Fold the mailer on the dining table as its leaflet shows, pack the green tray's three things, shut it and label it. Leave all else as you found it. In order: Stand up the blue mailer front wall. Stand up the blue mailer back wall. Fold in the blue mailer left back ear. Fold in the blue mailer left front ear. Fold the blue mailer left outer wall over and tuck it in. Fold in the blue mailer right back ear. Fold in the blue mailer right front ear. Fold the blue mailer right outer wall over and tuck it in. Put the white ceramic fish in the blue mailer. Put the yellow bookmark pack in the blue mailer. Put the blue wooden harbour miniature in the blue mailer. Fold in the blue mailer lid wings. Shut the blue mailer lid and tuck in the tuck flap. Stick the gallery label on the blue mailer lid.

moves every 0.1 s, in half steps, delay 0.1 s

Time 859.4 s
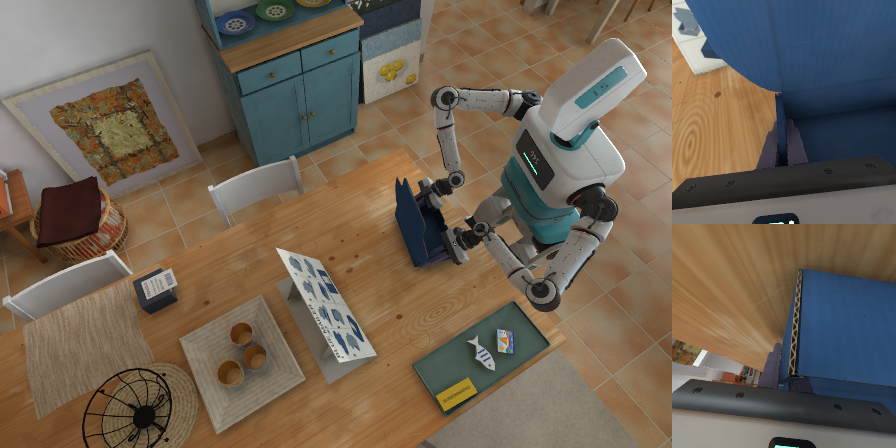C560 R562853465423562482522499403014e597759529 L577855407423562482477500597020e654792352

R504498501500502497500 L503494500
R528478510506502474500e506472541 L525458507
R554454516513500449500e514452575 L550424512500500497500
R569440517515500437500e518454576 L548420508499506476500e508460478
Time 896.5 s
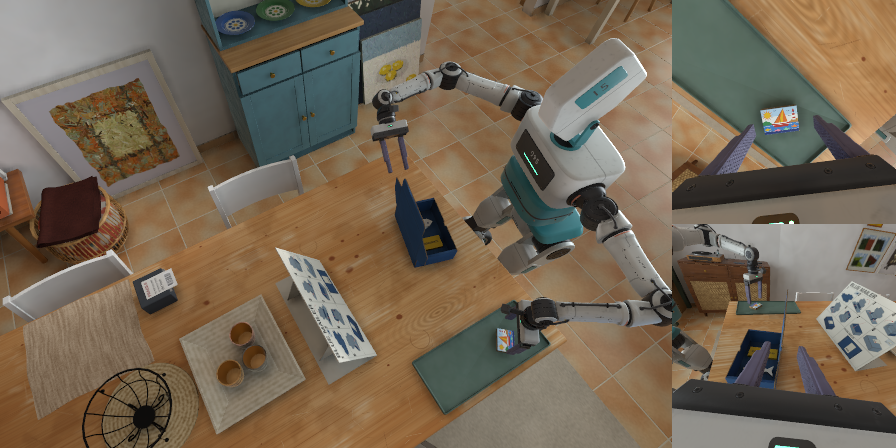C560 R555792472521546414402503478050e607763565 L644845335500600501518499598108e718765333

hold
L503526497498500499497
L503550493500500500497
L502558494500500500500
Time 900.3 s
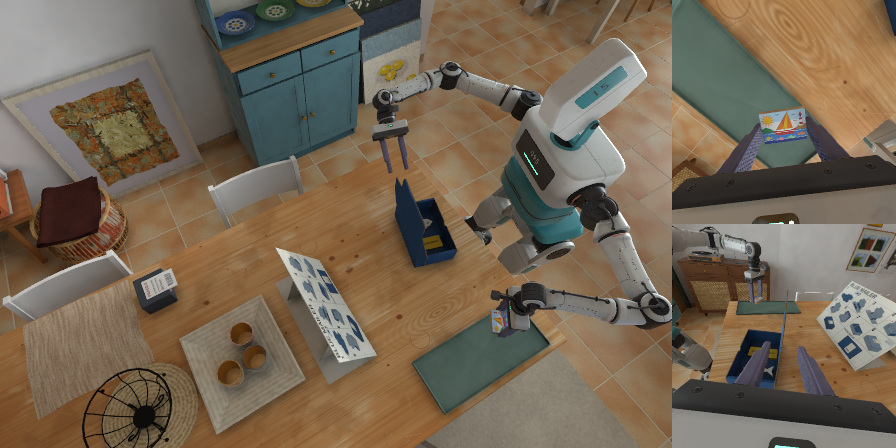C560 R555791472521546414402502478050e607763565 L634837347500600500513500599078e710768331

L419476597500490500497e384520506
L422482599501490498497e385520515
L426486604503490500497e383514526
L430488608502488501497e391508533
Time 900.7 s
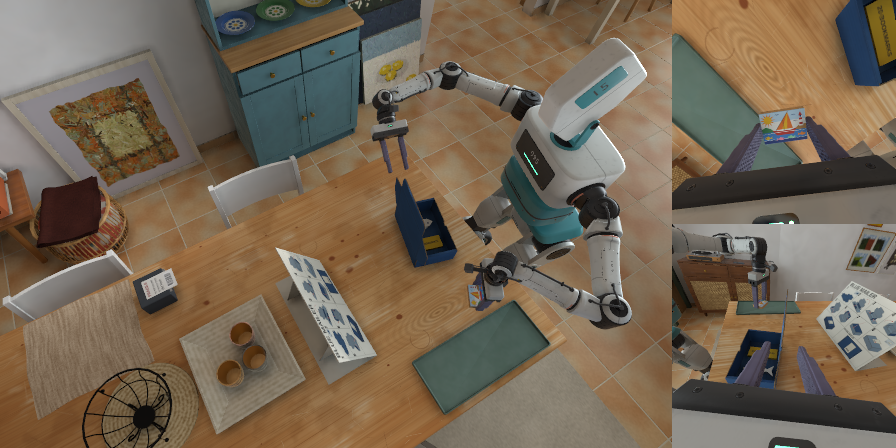C560 R555791472521546414402502478050e607763565 L617832368501600500506500600078e686773333

L436492610499488502497
L442494613500488500497
L445496615502488501500
L447496616502488501497
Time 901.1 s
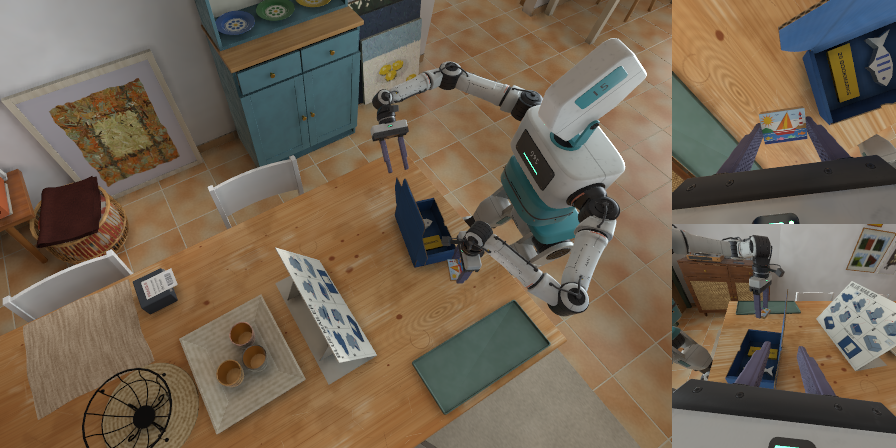C560 R555792472521546414402502478050e607763565 L603830393501600500496500600078e661775342

L447498616502488501497
L447504616502488501497e419500584
L448524612502486501497e431506585
L453546599500486503497e445514581
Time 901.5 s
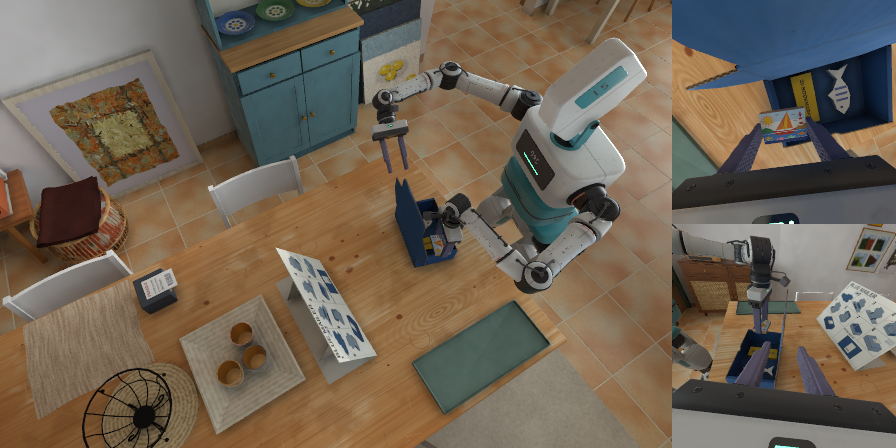C560 R555791472521546414402502478050e607763565 L592831418501600500487500599078e642775359

L470578563500488503497
L484598526502490501497
L495590503502494501497
L500562497502498501497
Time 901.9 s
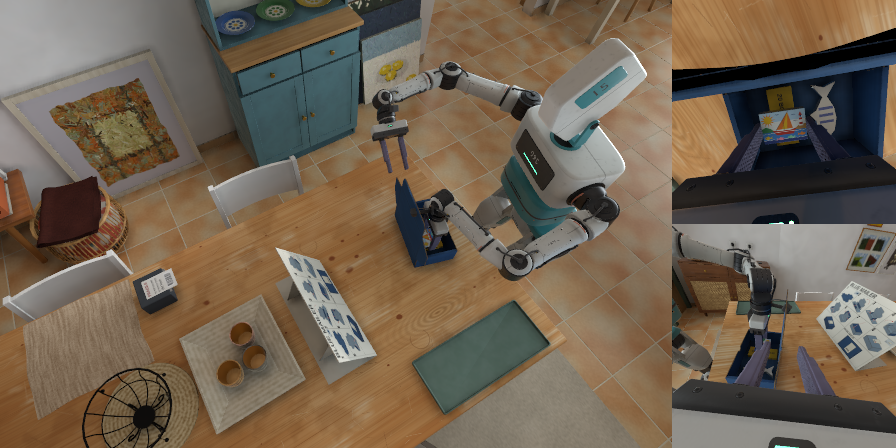C560 R555791472521546414402502478050e607763565 L586848430501600500478501598078e634782372

L501530498502500501497
L501510498502500501514
hold
L500500500
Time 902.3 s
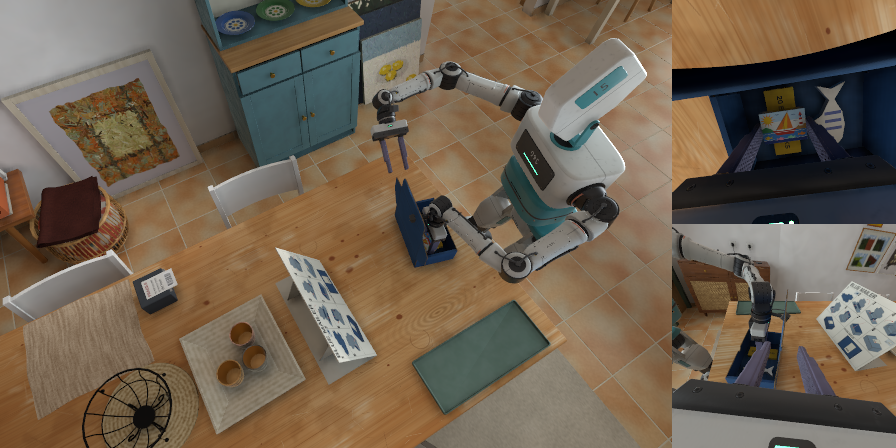C560 R555791472521546414402502478050e607763565 L586854429500600501478500597078e635786372

hold
hold
hold
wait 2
R509506482500502500500 L500446500
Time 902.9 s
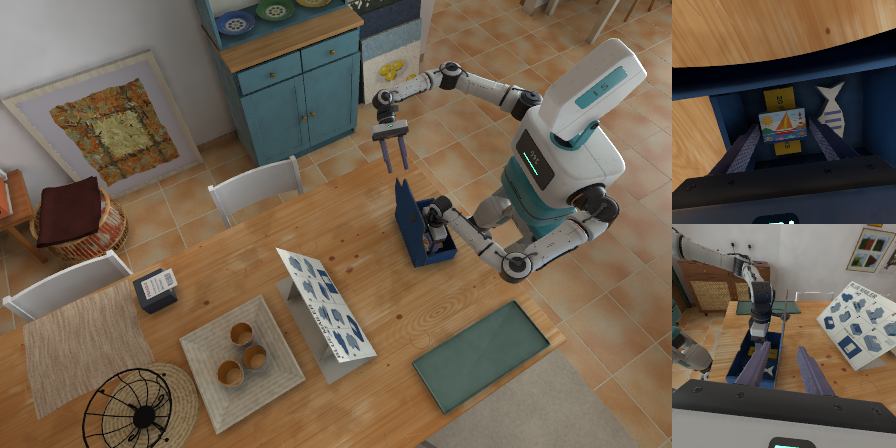C560 R555792472521546414402502478050e607763565 L586854430500600501478499597092e635786372

R520512462500504503500 L501394493
R521514452e500496497 L505382468e503442474
R516514449 L514404439e519448454
R513514443 L517438406500502500500
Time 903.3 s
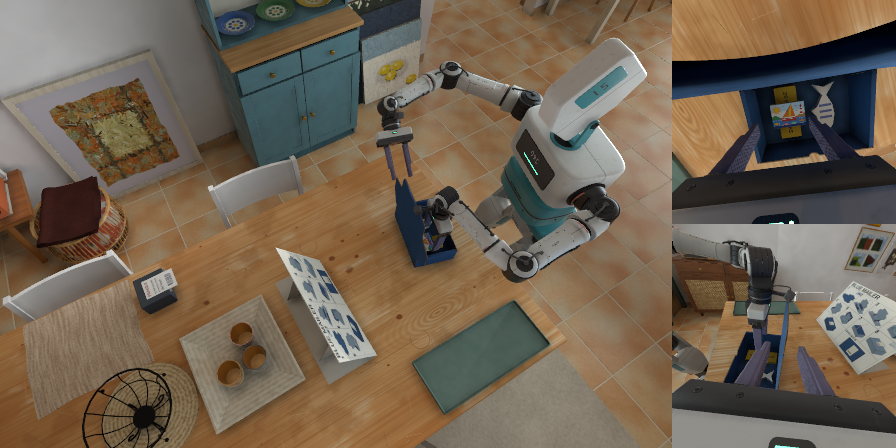C560 R558794464519547413402501480050e608763565 L587834425500600500478499598092e635778369

R512514448500500500460 L518468389502508507500
R506508467500500500460 L510484389510524523500
R503502490500500500460 L500486405517542539500
L493484430521550548500
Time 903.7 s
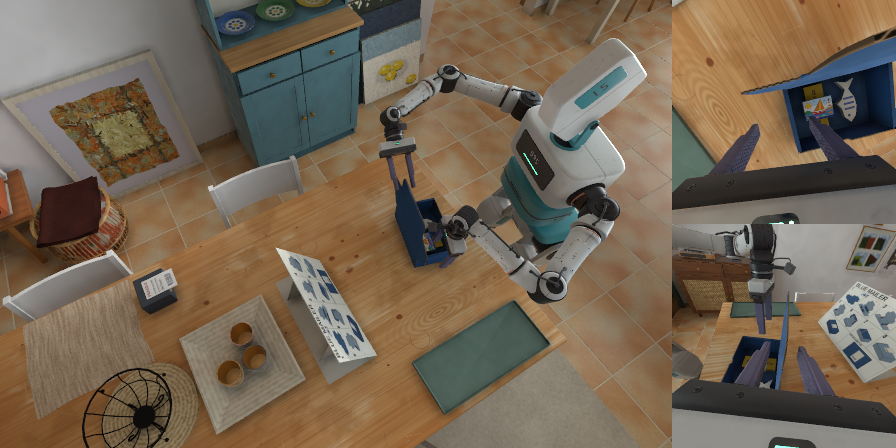C560 R560796455519547414402501479050e605764561 L590827402488599507491492599092e649775351

L488484452522550549460
R499500502500500500467 L485486465522550549460
L486486470521550550460
L483484473521550550464
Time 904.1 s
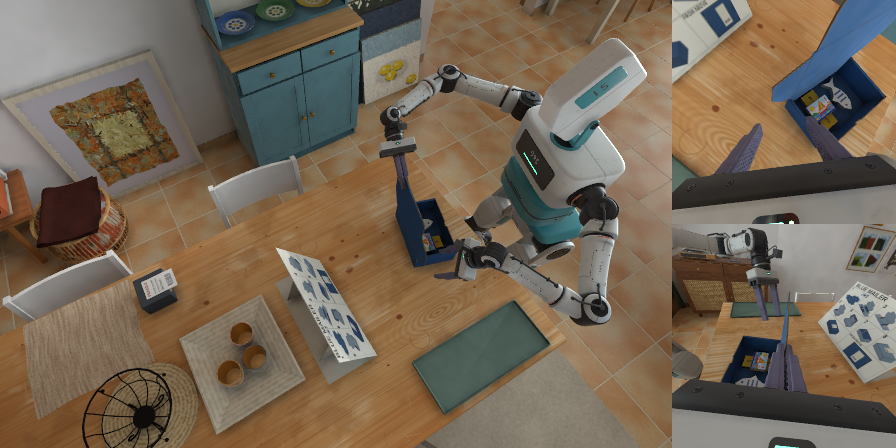C560 R560796455519546413402501479002e606764561 L587823392460586533534480592070e676778336

L476482473519548549500
R498500499 L457480470519546549500
L438480468518544551500
L411482469513534544500
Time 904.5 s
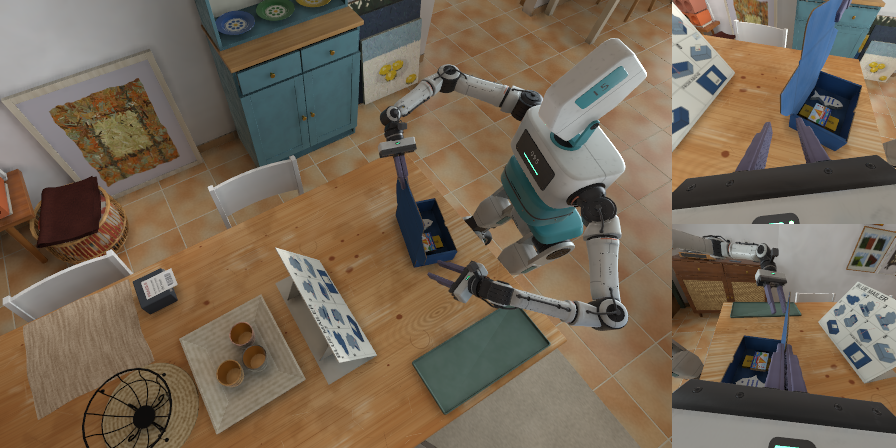C560 R560796455519546414402501479002e605764561 L580819386450562561569487571045e689781333

L395486480508520532500
L422490527503508518500
L465496575499502507500
L511498581499508502500
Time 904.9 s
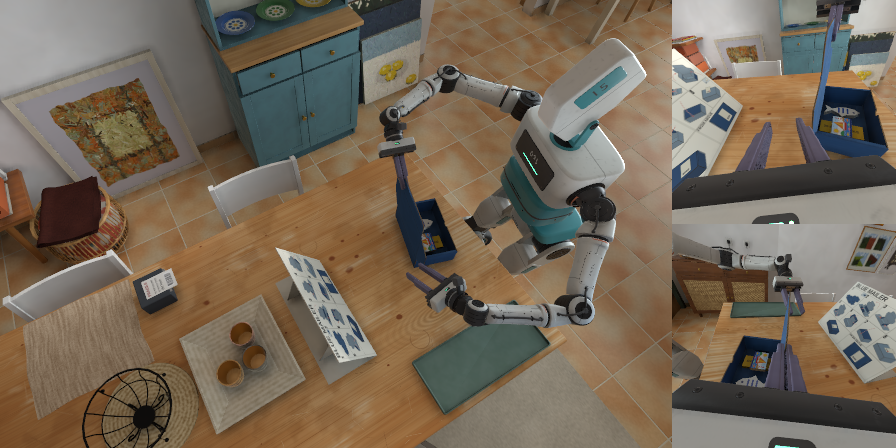C560 R560796455519546414402502479002e605764561 L563817387448547571580497560045e673791340

L542498565499518502500
L549500557500530500500
L540500566500542500500
L524500579501546498500
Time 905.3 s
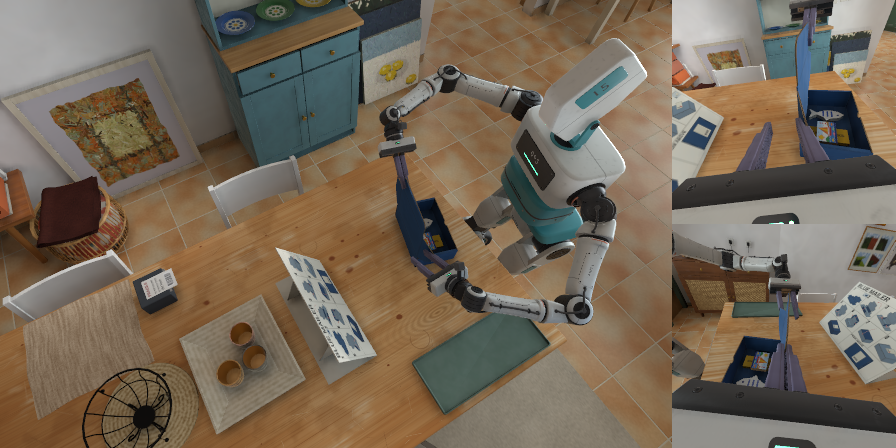C560 R561796456521547414403502478002e605764561 L570816399459547578588499547044e673792341

L506500585501542498500
L491502581501528498500
L479500573500516500460e447496537
L482500545500506500460
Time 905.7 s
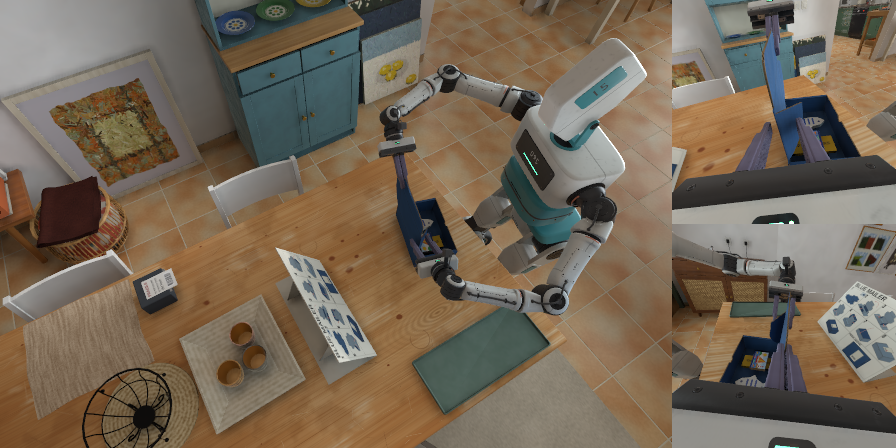C560 R560796455519547414402501480002e606764561 L571817416481547586597498523045e659794349

R503500497500500500522 L489498517500500500460
hold
L498500499499500502460
L498500499499500502478
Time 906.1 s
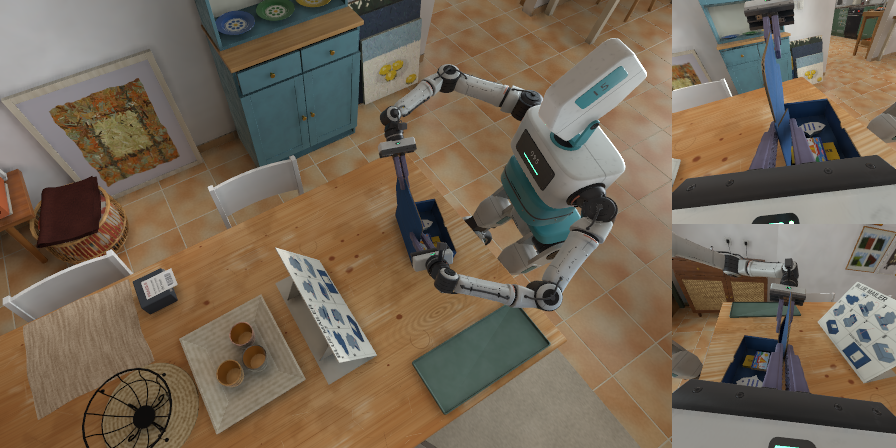C560 R560796455519547413402501479017e606764561 L569817420482547586598498521012e655793352

R499498504500500500521 L500500500500500500500
R492492532
R483486566
R472494583500510500500
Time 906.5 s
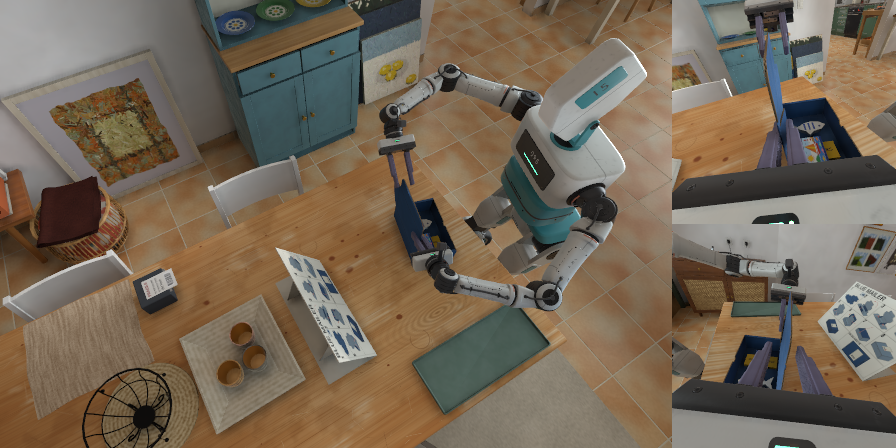C560 R559795460519547414402501480045e606764562 L569817420482547586598498521009e655793352

R463508581500520500500
R453530570500530500500
R444548563500540500500
R440558562500544500500e538512549
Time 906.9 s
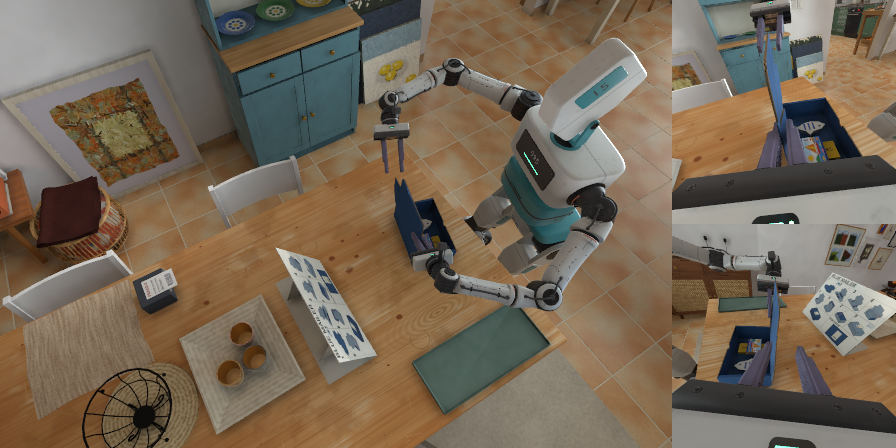C560 R550799476503546411400501497045e612765572 L569817420482547586598498521009e655793352

R442554559500544500500
R461534538500528500500
R486514514
R497500500502502501500
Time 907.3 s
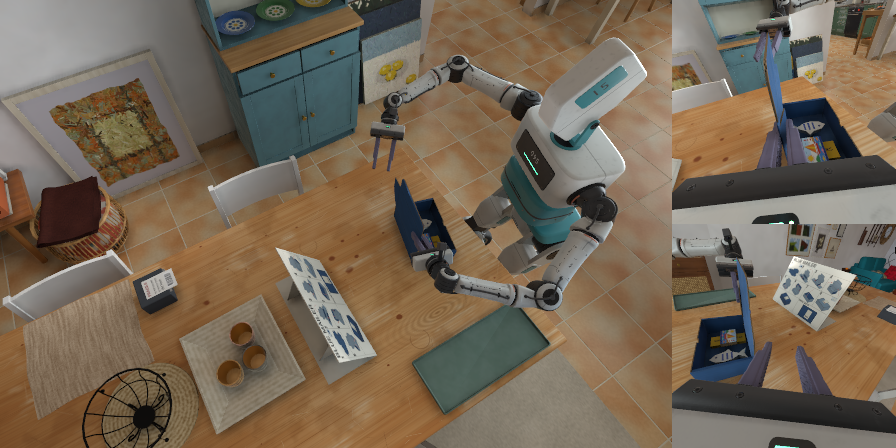C560 R540808486481546413402501522045e619768580 L569817420482547586598498521009e655793352

hold
hold
R496528486500498497500
R494552469501496496500
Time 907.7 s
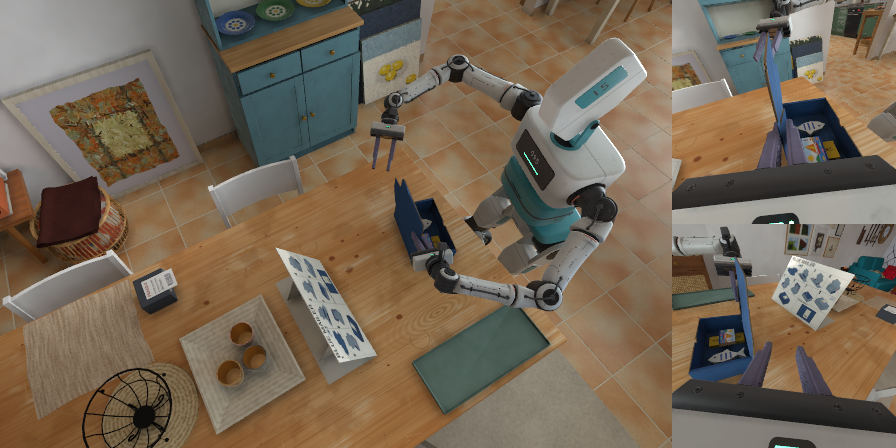C560 R540808486480547414403501523045e619768580 L569817420482547586598498521009e655793352

R505542450
R521514440500498500500
R547502451500490500500
R565500468500480500500
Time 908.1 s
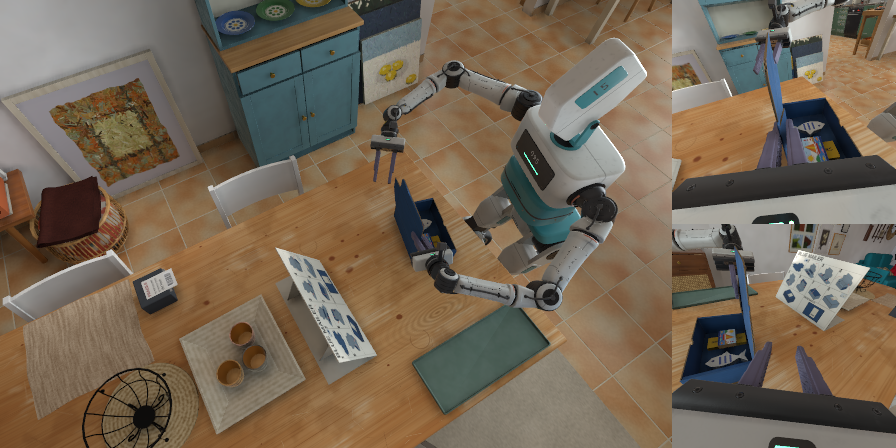C560 R543815475484547413402503519045e615771575 L569817420482547586598498521009e655793352

R568498470499468502500
R562498458497458500500e475502467
R551498441498456499500
R534498432498462499500
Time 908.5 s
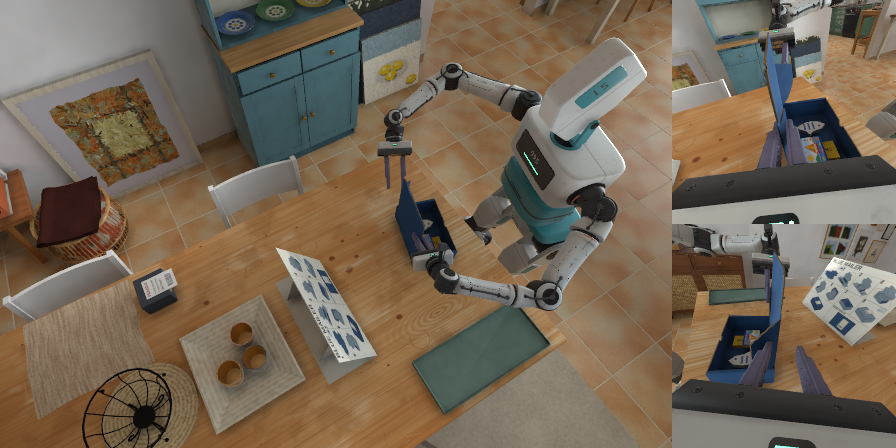C560 R556815468506547412400502495044e613771573 L569817419483547587598498520009e655793352

R521498427498474499500
R511498429500486500460
R504498454500494500460
R498500483500498500460
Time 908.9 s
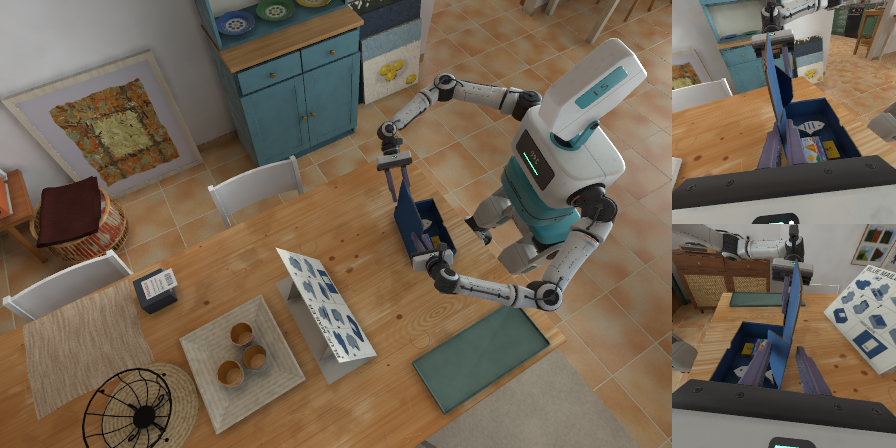C560 R560815454521547414403503477045e605773559 L569817419482547586598498521009e655793352

hold
R497500497499502502460
hold
R496500499
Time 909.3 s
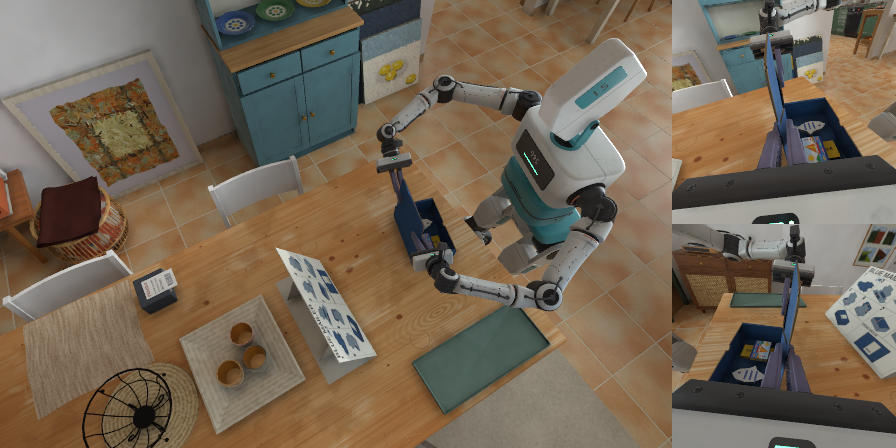C560 R560815453522546414403502476008e604773557 L569817420482547586598499521009e655793352

R496500499500504500500
hold
hold
R496500499500504500523
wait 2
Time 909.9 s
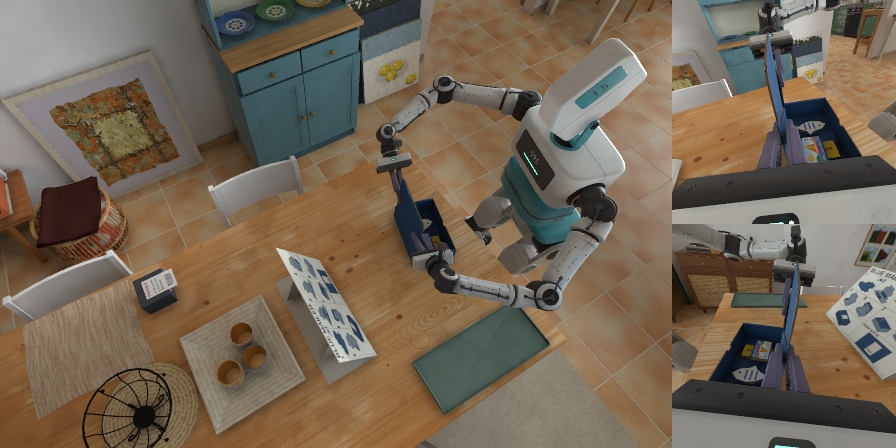C560 R560815453523546414403503475008e603773556 L569817420482547586598498521009e655793352

hold
hold
hold
R492492519500502500515
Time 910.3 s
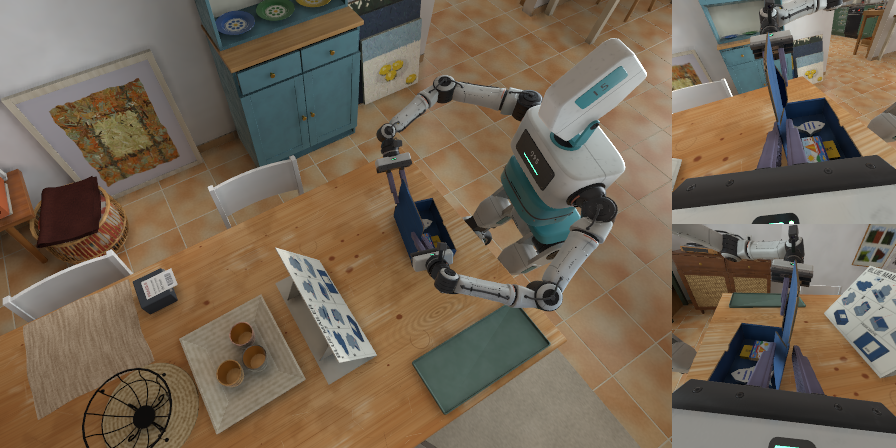C560 R560815453522546414403503477031e604773557 L569817420482547586598498521009e655793352

R483480553
R469464573503500503516
R458452571506500505500
R450438552512502510500
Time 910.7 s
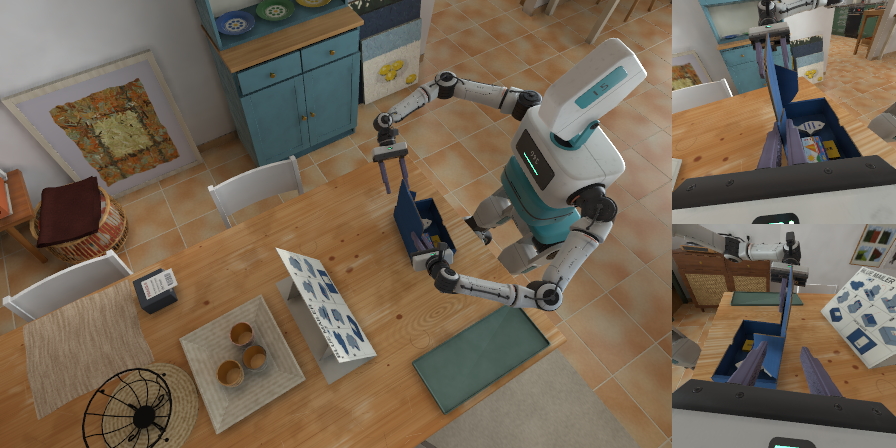C560 R555809464520548415403502478062e605771560 L569817420482547586598498521009e655793352

R442426530520504516500
R446416500526502521500e485420452
R461416469526502521500
R485432436526502519500
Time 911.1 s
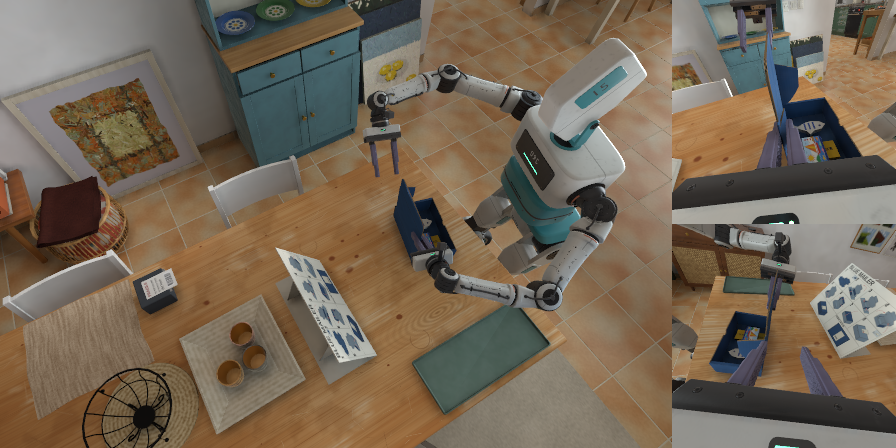C560 R544793468512562423403493479062e603759555 L569817420482547586598498521009e655793352

R508462411523504516500
R522486397520502516500
R532500394519502515500
R540506406515502510500
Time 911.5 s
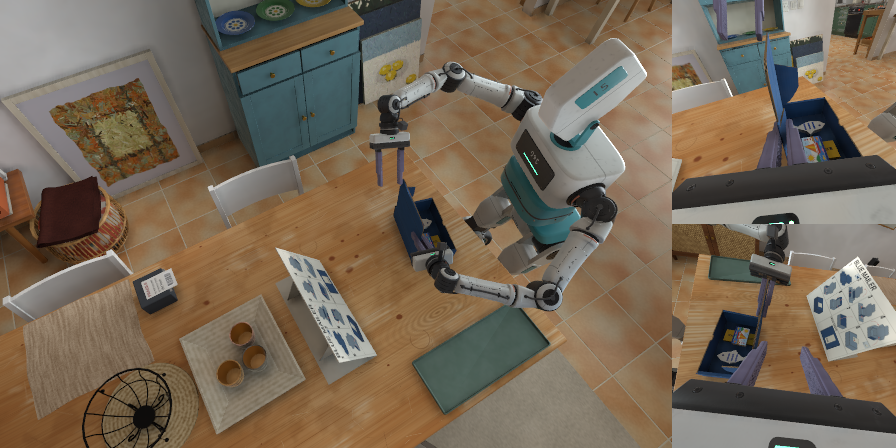C560 R546785449502576434404484478062e602746542 L569817420482547586598498521009e655793352

R549506427512500504500
R556512453508500496500e505476478
R564522472505500484500
R562538484505500478500
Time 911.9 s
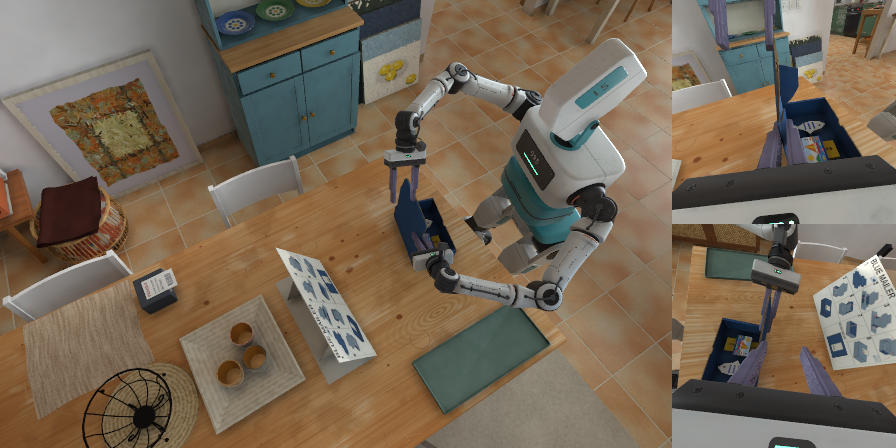C560 R556787435501581441404486478061e602740533 L569817420483547586598499520009e655793352

R556558481505498475500
R543568478504498473500
R526568477507500469500
R512552482506500474500 L492498501501496498521
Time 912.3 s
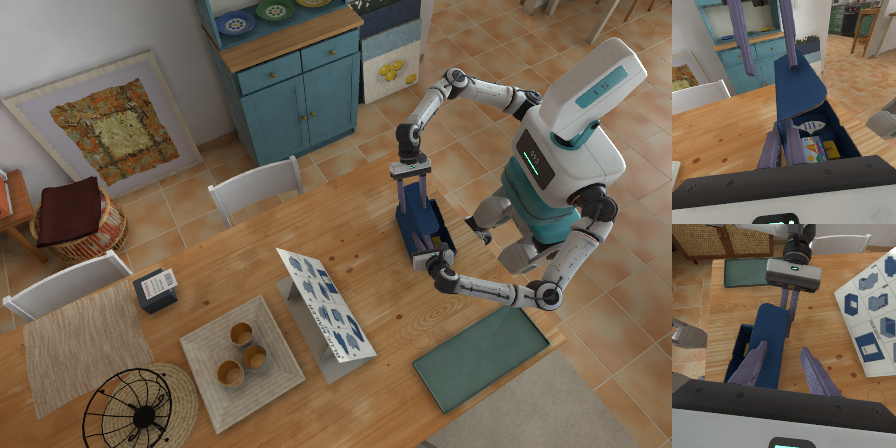C560 R566798432517582445403504477061e601744530 L569817420483547586598499519009e655793352

R507528488
hold
hold
hold
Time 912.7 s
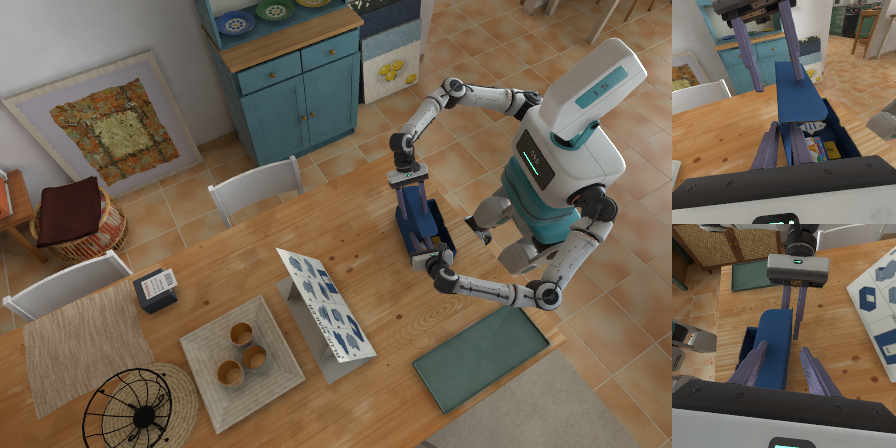C560 R567802430524581447404513477062e599748524 L569816420483547587598498520029e654793352

hold
L502494481501498498515
L506484448501496498500
L506480425500496497460
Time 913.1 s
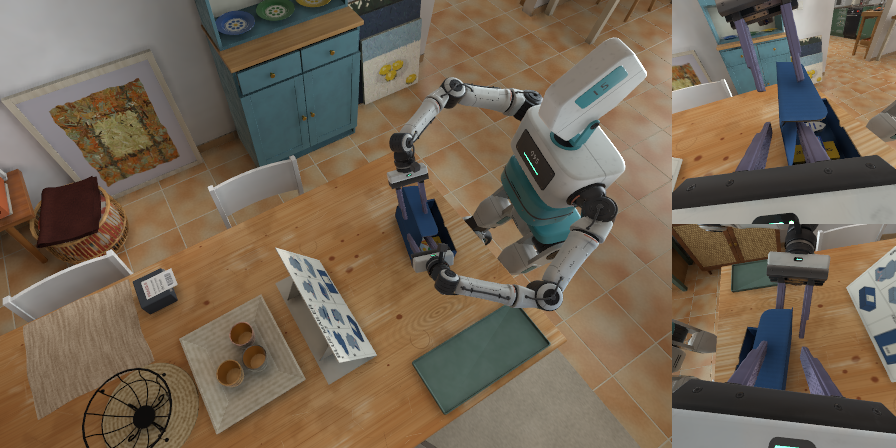C560 R567802430524581446404513477062e599748524 L569815417482547587598498521045e655793352

R497506500 L503486420500498497460
R506510502 L492516437496502499460
R521516506 L477560458492506501500
R532522508 L469588493489508501460
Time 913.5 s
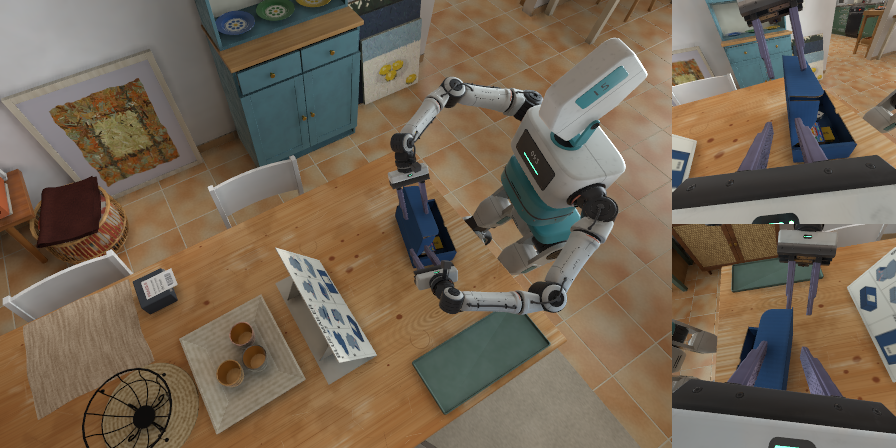C560 R569803431524581446404513477062e599748525 L568816402482549586598497522030e656790350

R535526511 L472594529487506500500
R535528511 L477588556490506500500e473518540
R534530509500500500500 L482580570492504501500
R532532511e503498525 L487568577492504501500
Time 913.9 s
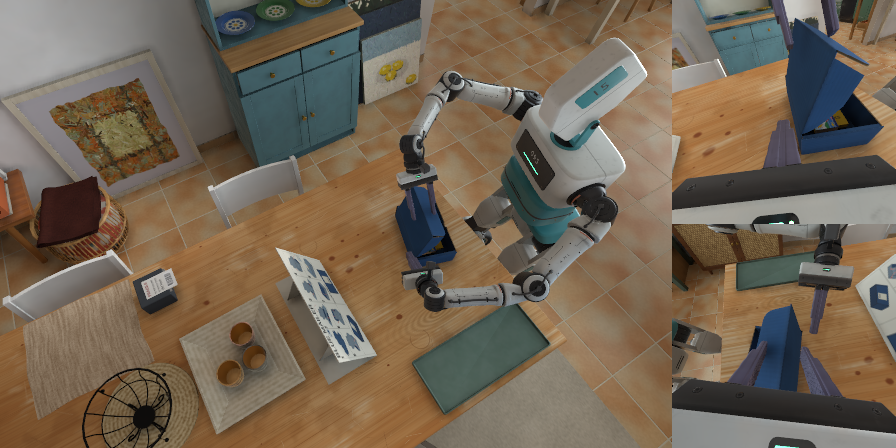C560 R577807432524581446403513477062e600748532 L563835409487555583599499516000e647793359

R531534510 L496554587
R530536511500500510500 L502536571497500500500
R528542510495500525500 L501516534
R527542511493500538500
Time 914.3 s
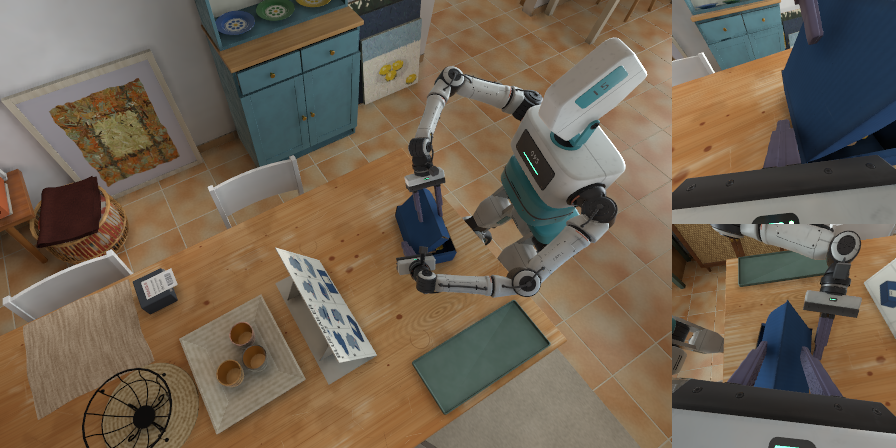C560 R584813434520581445403509478062e600747537 L562845425488557581599500515000e645799366

R525542510492500542500
R522540508493500538500
R516536505492500532500e520442491
R512534504493500531500e526424462
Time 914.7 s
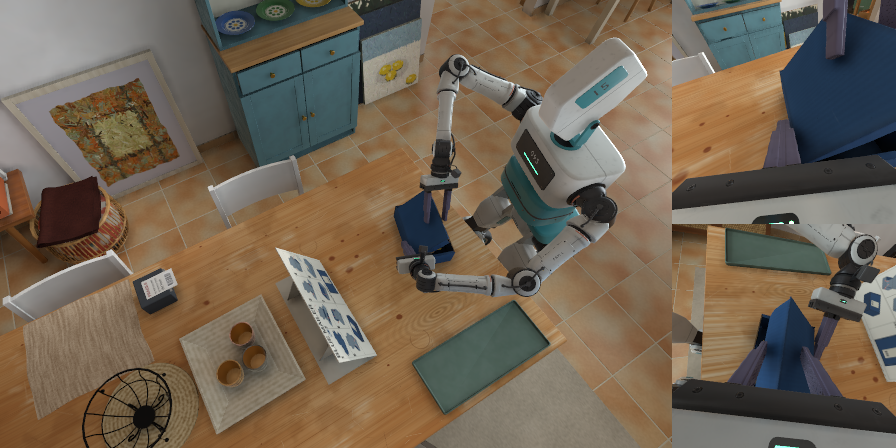C560 R590822435497580440404480478062e604740544 L562845425488557581599500515000e645799366

R511530506495500525500e521440458
R509522505496500517500e506482479
R510520503499500514500e487530513
R507518503497500513500e478560531
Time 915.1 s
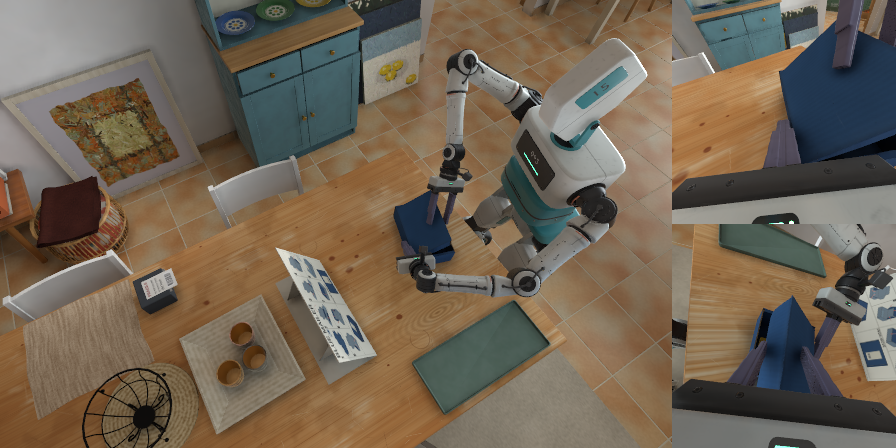C560 R593827436484576437409464479063e607730538 L562845425488557581599500515000e645799366

R506516502497500513500e478570534
R510518503497500513511
R526528506
R538538507500500500500
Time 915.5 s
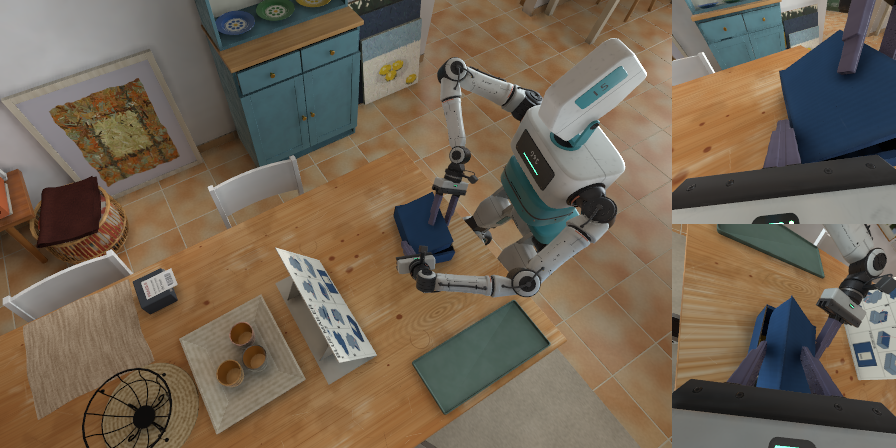C560 R595831437477573435413454480063e603744545 L562845425488557581599500515000e645799366

R529548505
R516550503500500497500
R506542502e495556506
R502528501e498540506
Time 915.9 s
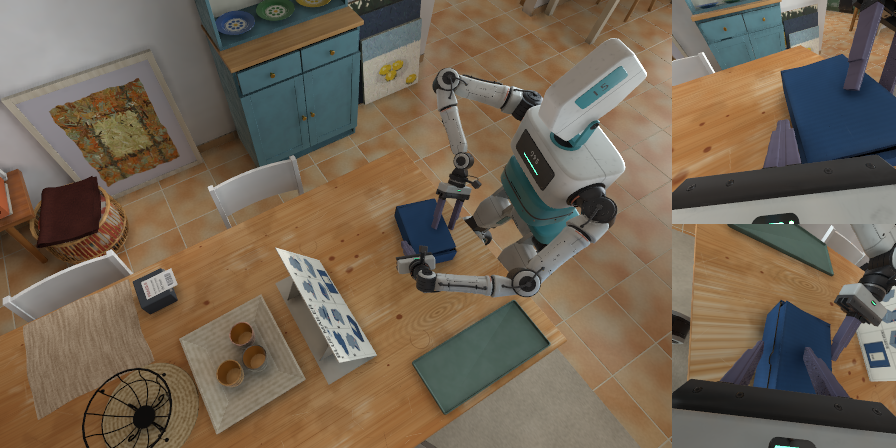C560 R600840438477573435413455480074e601756546 L562845425488557581599500515000e645799366

R502514501e499516502
Re500502497
hold
hold
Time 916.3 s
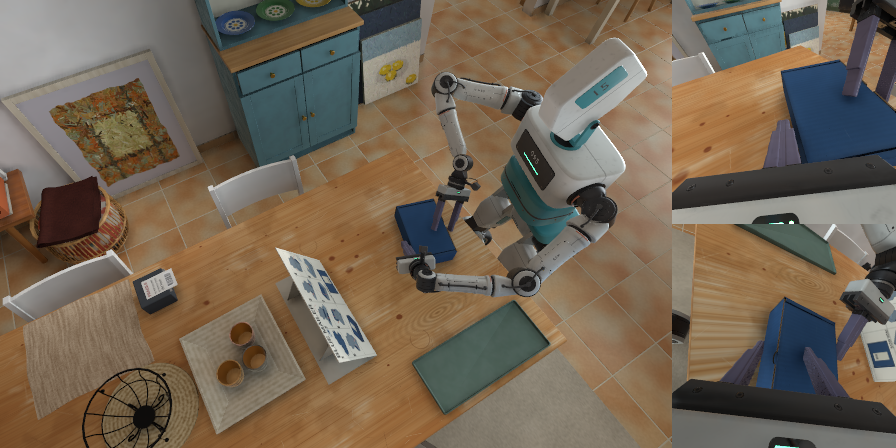C560 R600843438477573435413455480074e600761547 L562845425488557581599500515000e645799366

R491458511502504494500 L507456495495498503500
R483418525505510491500 L516416487488494508500
R474418538506516487500 L529414477479488514500e553458422
R465444549506522479500 L540438470472484516500
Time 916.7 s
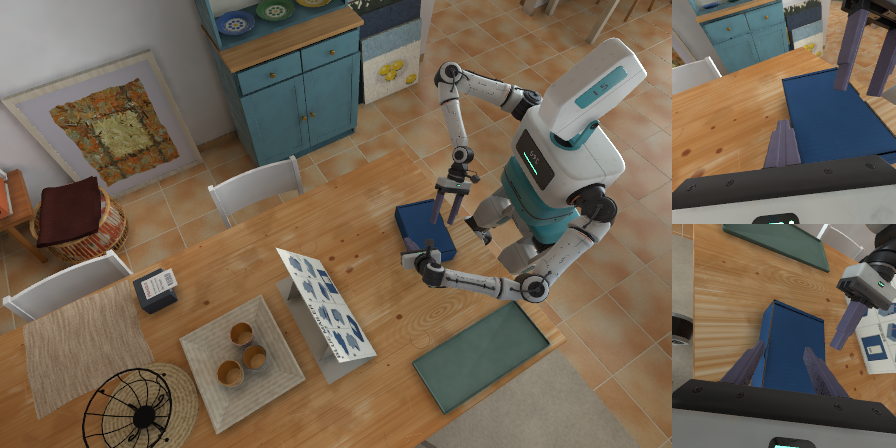C560 R598832441478575438410459484074e602752550 L564834423482562577598505518000e649796360

R452458559507526475516 L545452464466480519536
R446468570510530472500e532470546 L554462459461478525500
R444476576511536468500e525496546 L562468458457476527500
R442482574513542464500 L563474464452474528500
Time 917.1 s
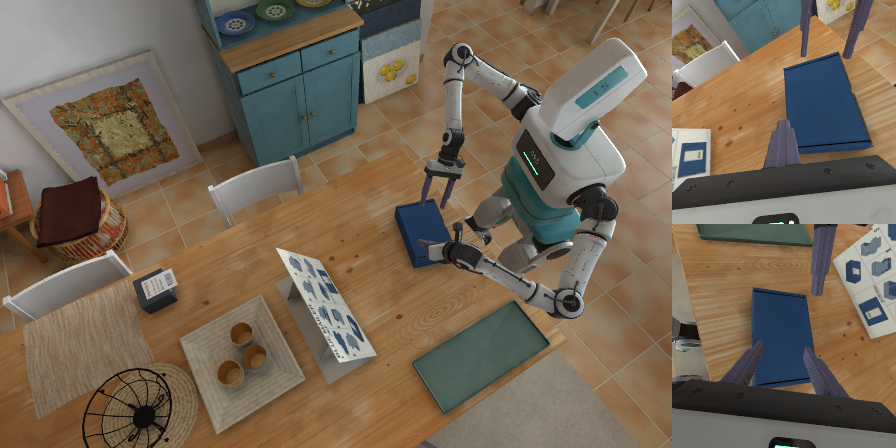C560 R587824455481582447402478502082e610739559 L575824414460575552591528530000e664786343

R441484563516548461500 L560478477449474528500
R448484535519552464500 L550482502447472527500
R457484509521554468500 L536484529449472525500
R464484487520554472500 L519486556454474522500e361494583
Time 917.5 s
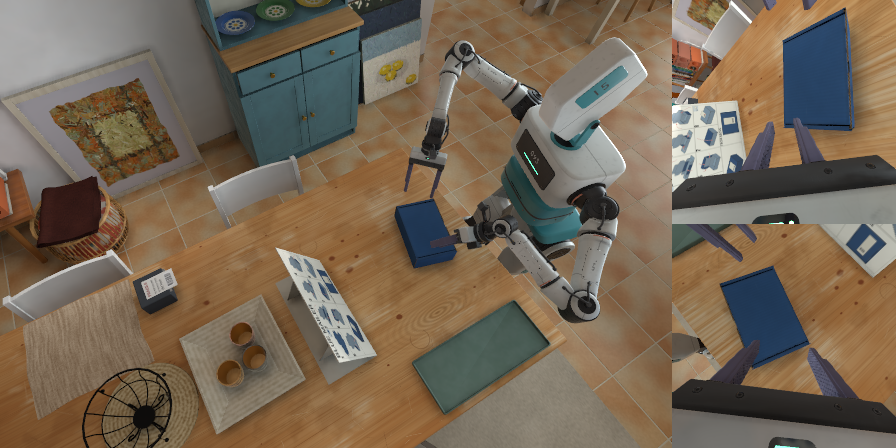C560 R576820466488592463407503536090e611738560 L587820411436576512575558530036e671780338

R470484476519552477500 L508490576459476518500e336470622
R476484463520550478500 L501492588462478515500e343470656
R480484448522552479500 L498496594464480512500e369466674
R484484438522554479500 L497498596467482509500e400438687
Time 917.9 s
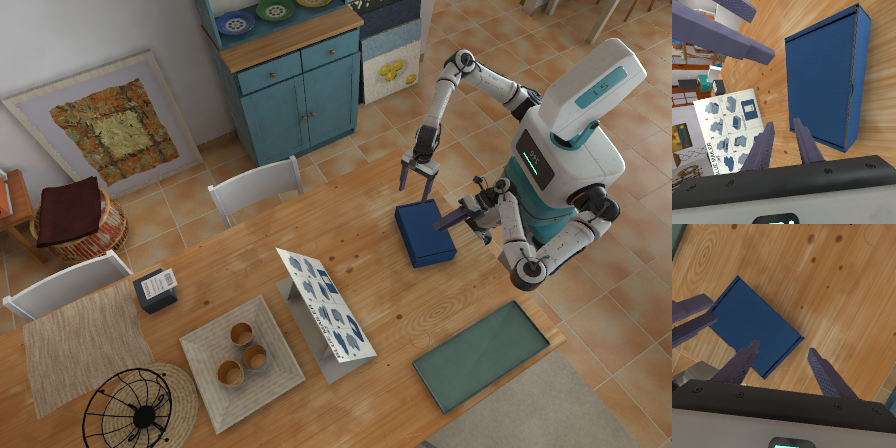C560 R569816460496598481430511570090e606733541 L589818428427565478561576522036e639776363

R484484438522554479500 L497496596468482510500
R487484443519548482500 L499496574475486508500e468416657
R491486451516538487500 L502498535489494504500e493446582
R488488457514532489500 L502500507e500482516
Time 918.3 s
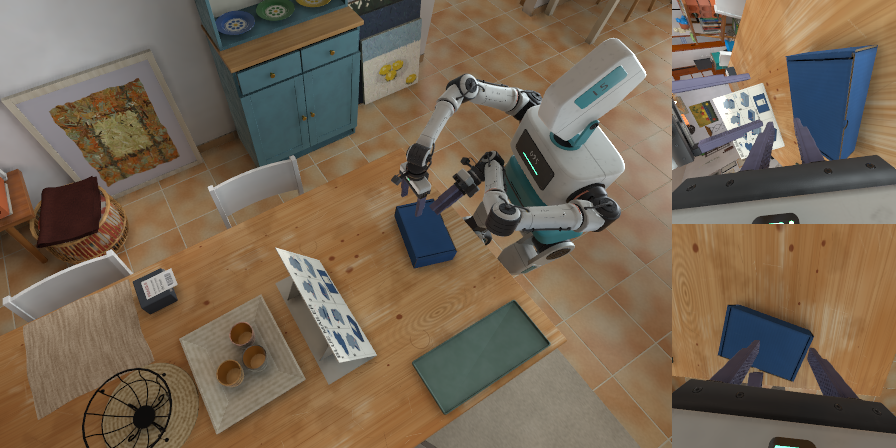C560 R567813447507600496462506592090e605735513 L588817445426552457553584512036e624761401

R489490460513530490500 L502502501501502498500e500502497
R495494475508520493500
hold
R497498500
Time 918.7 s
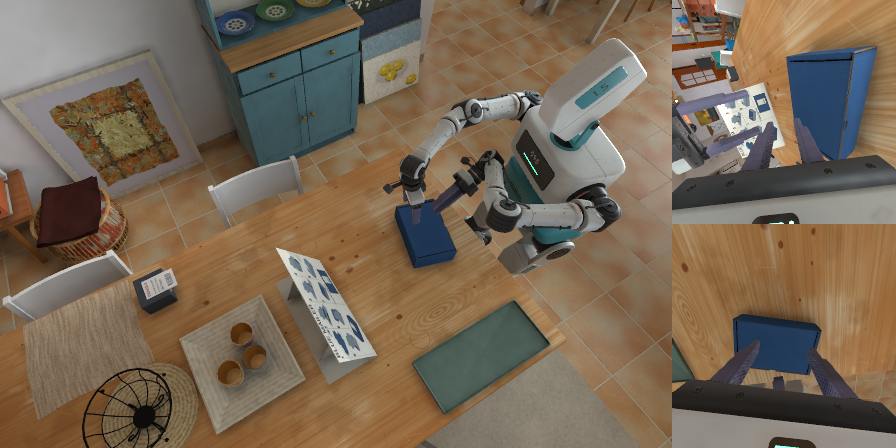C560 R566811440514599502479500598090e608744494 L588817445427552457553584512036e624759404

hold
hold
hold
B500500495
